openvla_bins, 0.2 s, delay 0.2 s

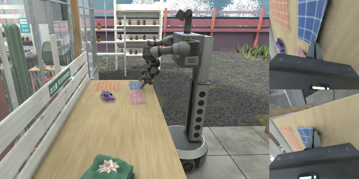R 61 -102 2134, -62 74 26, 78 57 25, 2. L 67 -25 1922, -63 74 25, 78 58 25, 3. Base. Camera 1486, 0 -93 -36

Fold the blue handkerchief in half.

127 128 128 128 128 128 37 128 128 128 128 128 128 37 128 128 128
